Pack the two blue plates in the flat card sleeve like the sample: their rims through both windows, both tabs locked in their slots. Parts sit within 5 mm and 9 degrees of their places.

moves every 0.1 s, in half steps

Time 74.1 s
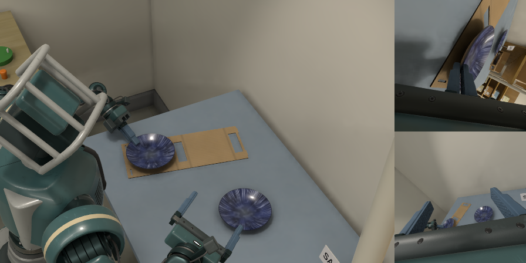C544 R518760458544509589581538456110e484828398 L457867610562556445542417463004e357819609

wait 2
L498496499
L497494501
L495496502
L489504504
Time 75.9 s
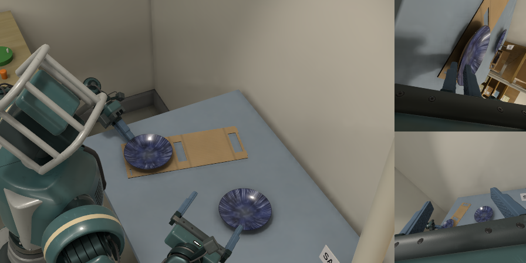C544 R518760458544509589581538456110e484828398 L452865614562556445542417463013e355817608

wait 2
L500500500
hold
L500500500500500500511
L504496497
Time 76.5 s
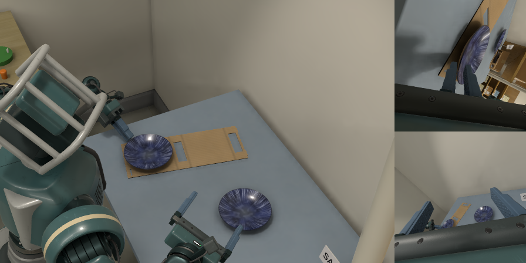C544 R518760458544509589581538456110e484828398 L451864614562556445542417463019e354817608

L510496494
L515502487
L520512483
L517516484
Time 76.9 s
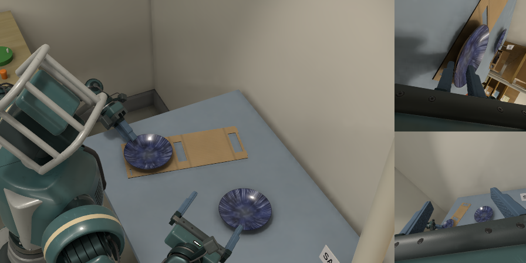C544 R518760458544509589581538456110e484828398 L454865612562556445542417463024e355817609

L513512488
L507506495
hold
hold
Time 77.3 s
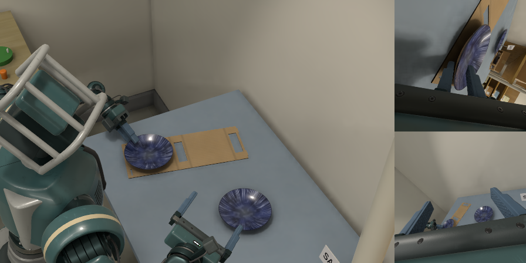C544 R517760458544509589581538456110e484828398 L456866611562556445542417463024e356818609

L500502500500500500476
hold
hold
hold
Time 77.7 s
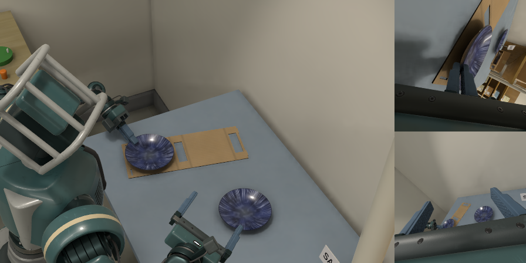C544 R518760458544509589581538456110e484828398 L456867611562556445542417463004e356818609

hold
hold
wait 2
L500496500
L500494500
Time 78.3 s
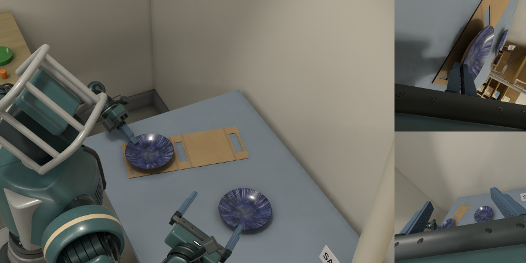C544 R518760458544509589581538456110e484828398 L456867611562557446542418462004e356818609

L504498502
L506504501
L504506502
L500506500498500499510
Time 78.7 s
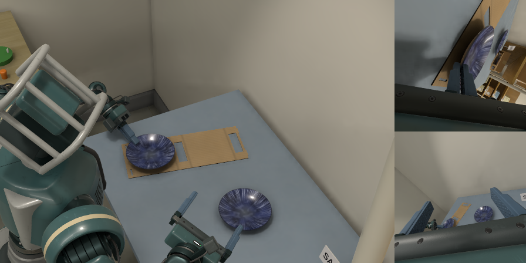C544 R518760458544509589581538456110e484828398 L456867611562557445542418462004e357818609

L500504500498500499509
hold
hold
hold
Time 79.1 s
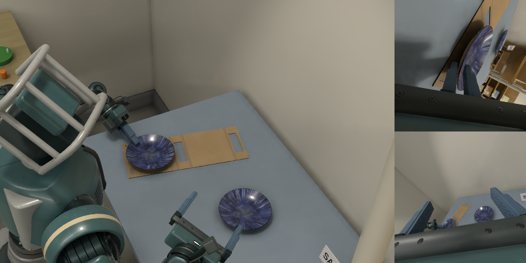C544 R518760458544509589581538456110e484828398 L456867611562556445542417463013e357819609

L496498503
L492494507
L485488513
L481484515
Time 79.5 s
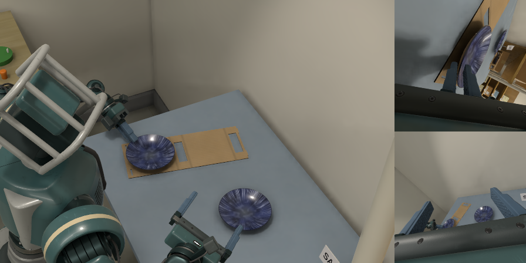C544 R518760458544509589581538456110e484828398 L454866613562556445542417463013e356818609

L485486513
L491490509
L495496506
L496498503
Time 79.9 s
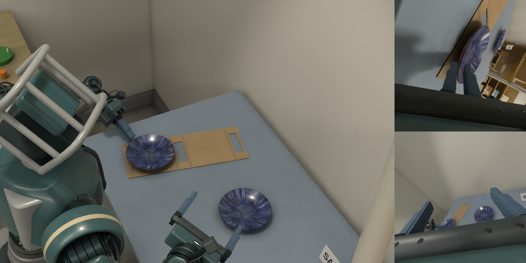C544 R518760458544509589581538456110e484828398 L452864614562556445542417463013e355817609

hold
hold
L498490504
L501476503500502500500
L527466491500506500500
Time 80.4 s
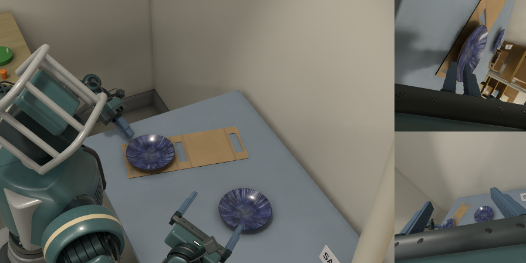C544 R518760458544509589581538456110e484828398 L452862615562556445542417463013e355816609

L558464473500506500503
L580470460502508501500
L587480452502508501500
L592488450500508500500
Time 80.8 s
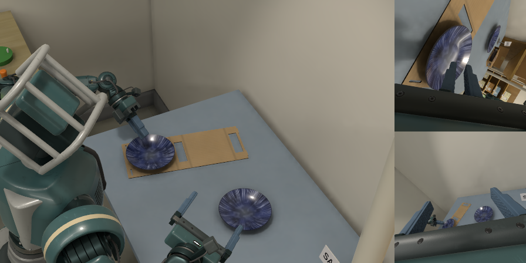C544 R518760458544509589581538456110e484828398 L464856609559557442540418460016e365813616

L594492446500508500504
L594494446501508498500
L594494446501508498503
L594496446500508500500
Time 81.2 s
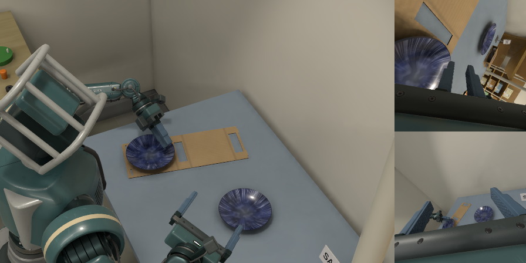C544 R518760458544509589581538456110e484828398 L486855596555556438537417458023e382823618

L595496444500508500500
L592496445500508500500
L590498444500508500500
L590502444500506500500
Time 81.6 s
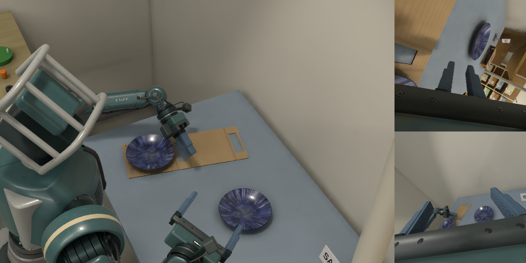C544 R518760458544509589581538456110e484828398 L503854586551556435535417456023e404830614

L591506443501506498500
L588510441501508498500
L582516443500508500500
L570524445500506500500e576508455
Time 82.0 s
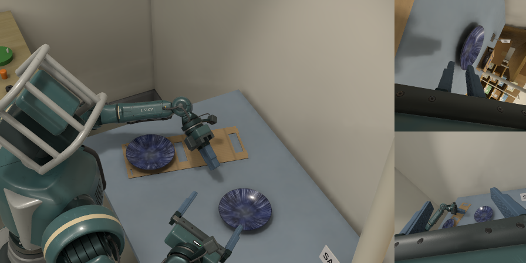C544 R518760458544509589581538456110e484828398 L522856574548556432532417454023e424832607

L554528453501504498500e559510458
L534524468501502498500
L519516480500502500500
L506510492
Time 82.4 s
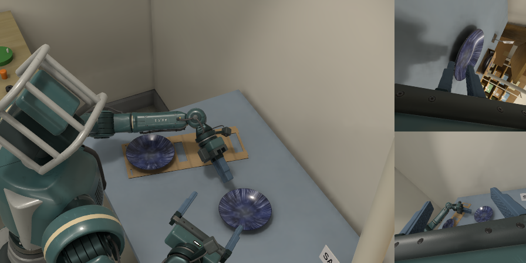C544 R518760458544509589581538456110e484828398 L532861565545556430530417453023e433833600

hold
L500500500
hold
L500500500
L500504496
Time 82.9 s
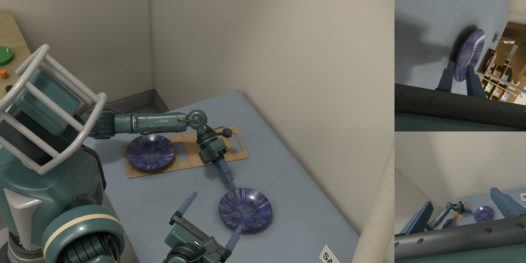C544 R518760458544509589581538456110e484828398 L532862564545556430530417453023e433833600

L500508487
L501516476
L504520470
L508522470
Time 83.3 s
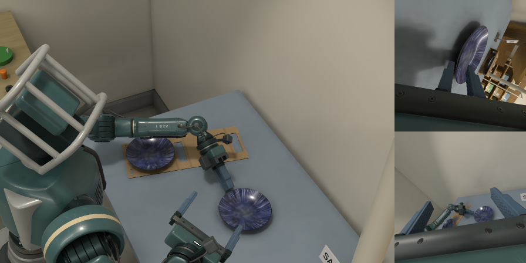C544 R518760458544509589581538456110e484828398 L532865560545556430531417453023e433835598

L512518475
L511514483
L507508490
L504504496
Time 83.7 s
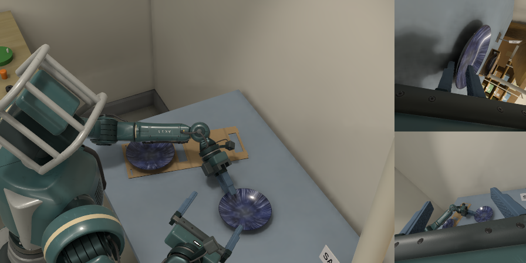C544 R518760458544509589581538456110e484828398 L534868556545556430530417453023e435836595

hold
hold
hold
L500498500500500500477
hold
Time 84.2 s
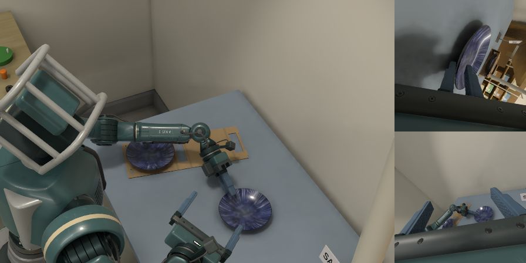C544 R518760458544509589581538456110e484828398 L535868556545556430530417453013e435836595

L500500500
hold
hold
hold
hold
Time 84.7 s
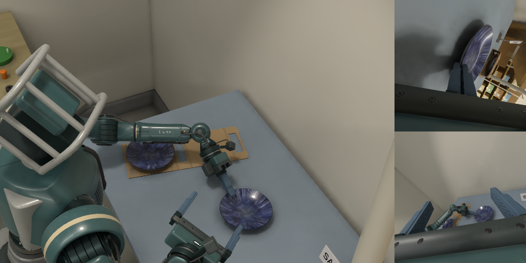C544 R518760458544509589581538456110e484828398 L535868556545556431531417453002e435836595

hold
hold
hold
L500496500
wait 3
L496486503
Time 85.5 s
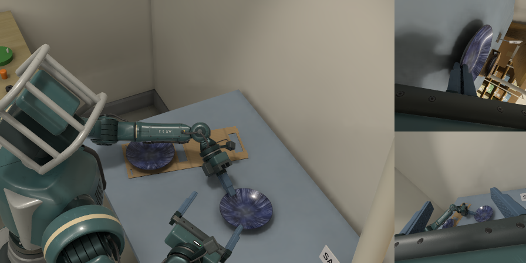C544 R518760458544509589581538456110e484828398 L535868556545556431531417453002e436835595

L487470507500498500500
L466456523
L443452539500498500500
L426458555500496500500
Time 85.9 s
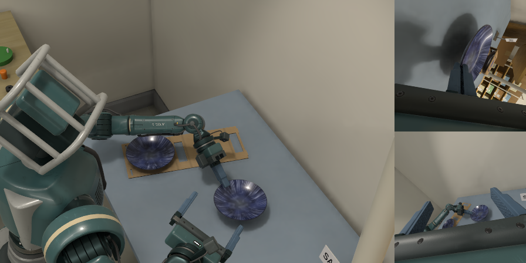C544 R518760458544509589581538456110e484828398 L528860561546557432532418453002e429834602

L419468560500496500500
L412480564500496500500
L413486562500498500500
L412490564502498501500e411486531
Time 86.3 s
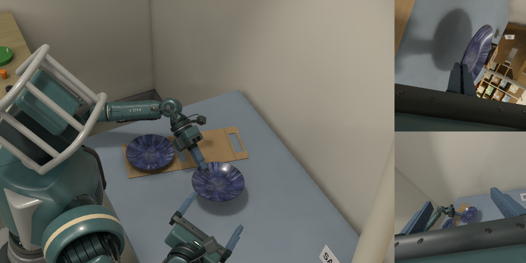C544 R518760458544509589581538456110e484828398 L513855572548558434533418453002e411832612

L414492565502496501500
L414494565
L413494566500496500500
L412494565500496500500
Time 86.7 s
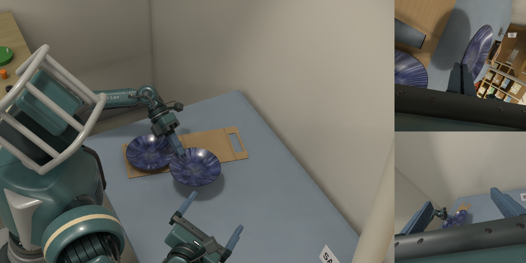C544 R518760458544509589581538456110e484828398 L493853587549559436535420452002e392826617

L411494567502496501500
L412496565502496501500
L413500566502496501500
L412504565503496499500e424434500
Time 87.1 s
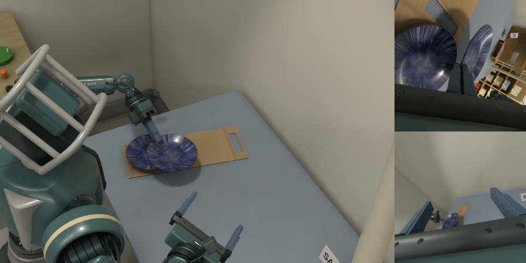C544 R518760458544509589581538456110e484828398 L474852601550561439537421452002e373813620

L417506564503496499500e435450492
L422514557500496500500e447474485
L436522548500496500500
L456526534
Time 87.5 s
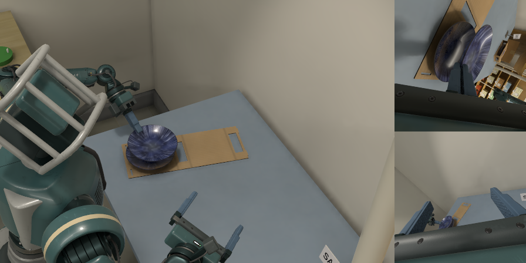C544 R518760458544509589581538456110e484828398 L460854612552562441538421452002e362806618

L479524516
L495514506
hold
hold
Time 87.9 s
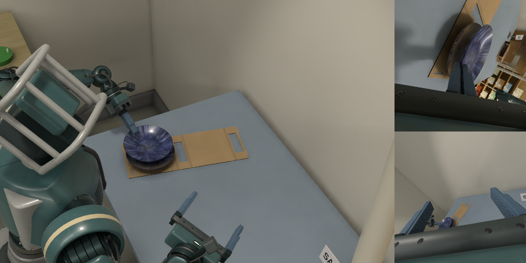C544 R518760458544509589581538456110e484828398 L456858615552562441539422451002e361807617

L498500499
hold
hold
L499506502
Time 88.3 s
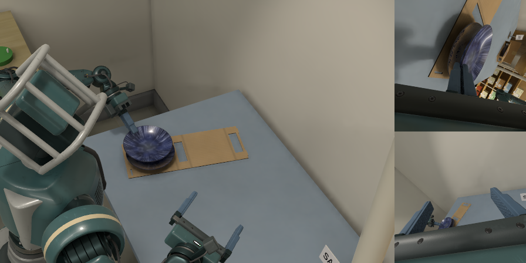C544 R518760458544509589581538456110e484828398 L456858615552562441539422451002e361807617

L499514502501500498500
L499520502
L500520500
L500516500
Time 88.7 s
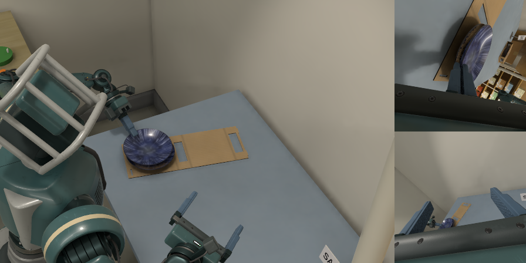C544 R518760458544509589581538456110e484828398 L455862615552562442538422451002e361809616

L502512501
hold
hold
hold
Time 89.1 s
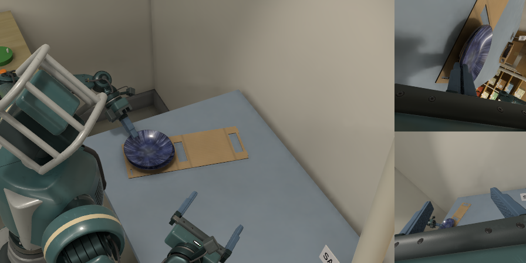C544 R518760458544509589581538456110e484828398 L455864615552562442538422451002e362810616

L500498500500500500511
hold
hold
hold
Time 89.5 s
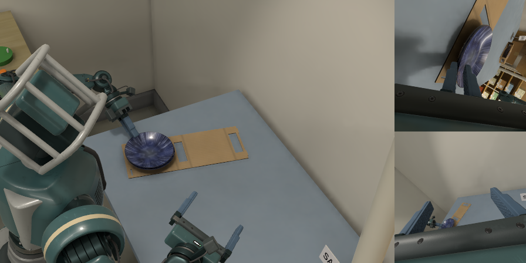C544 R518760458544509589581538456110e484828398 L456863615552562442538422451013e362810616

hold
L496498503
L493494505
L487488512
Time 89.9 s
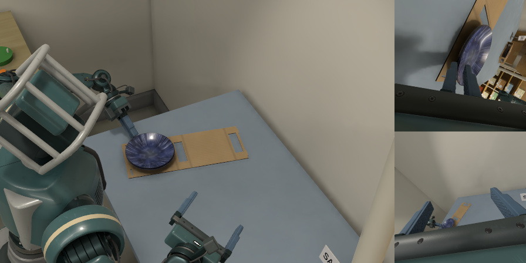C544 R518760458544509589581538456110e484828398 L455863616552562442538422451013e361810616

L485488517
L485500517
L488514510
L498520499
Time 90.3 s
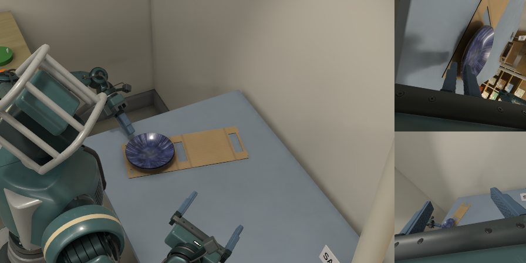C544 R518760458544509589581538456110e484828398 L452863619552562442538422451013e360809616

L506514492
L509510491
L509510491
L507508495
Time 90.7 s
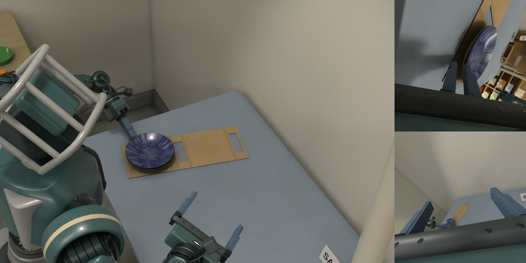C544 R518760458544509589581538456110e484828398 L454866617552562442538422451013e361811616

L504504497
L498500499
L496498503
L494492508
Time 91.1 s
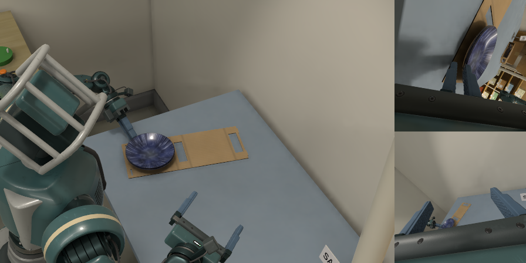C544 R518760458544509589581538456110e484828398 L454866617552562442538422451013e361811616

L491490509
L493492505
hold
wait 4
L501502503
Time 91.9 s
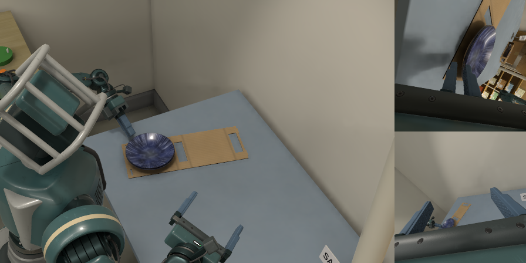C544 R518760458544509589581538456110e484828398 L452864618552562442538422451013e360810616

hold
L500502500
hold
hold
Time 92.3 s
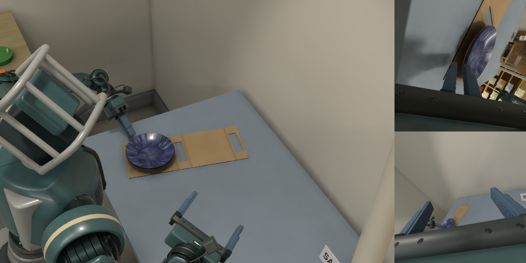C544 R518760458544509589581538456110e484828398 L452865618552562442538422451013e361810616

R502502505503496504500 L500488509504500500500
R504504511505492507500 L504476518511502501503
R506506519509486513500 L533466523518502500500
R510510525513480518500 L563464527524504501508
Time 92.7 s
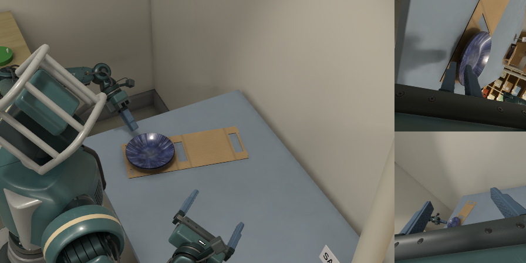C544 R518761461537507593581546464110e484829399 L457859622552567447538427443020e362806618

R513512529515480519500 L575470524526504502500e553504524
R512510526513482518500 L573482519524504501500e556544508
R509510527513482518500 L579488512524504501508e567556504
R513512531514480521500 L592490512526504502500
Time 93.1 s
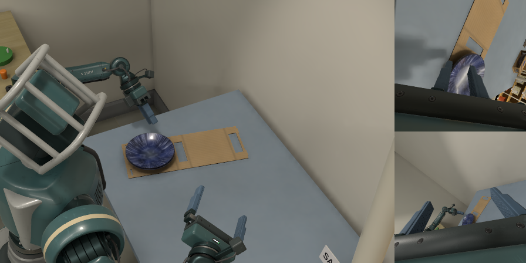C544 R521763466523501597578560481110e485832402 L473856625549577459536439430031e374812621

R518518536515478523495 L606490512530506502507
R517518538516476526500 L610492512532508503500
R516520539516476526493 L610492512533508505506
R517522542516476526500 L611492511533508505500
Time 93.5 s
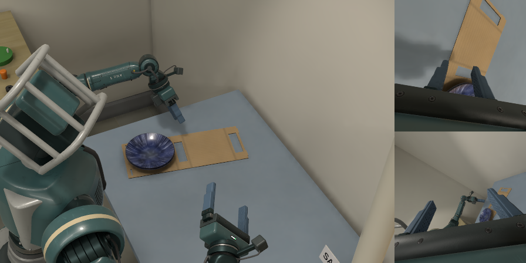C544 R524767474507492599567574501099e486836407 L496855628544586474534457416044e397818622

R520524546515478528494 L611490511533508505500
R517526546515478528500 L610494512532508507500
R517526546515478528494 L609496514532508507500
R516528548514478529500 L610502512532508507500
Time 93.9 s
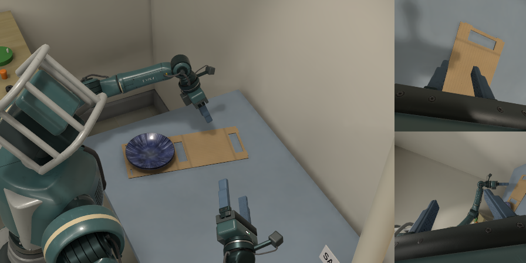C544 R528772484493481598549585520087e487840415 L519855630538592491529479407044e423816618

R515530550513478529495 L607510513530508508500
R514530552513478529500 L592520512525508508500
R513530554513480529494 L572526512523508507500
R509530554512480530500e496522552 L541528507515506505500
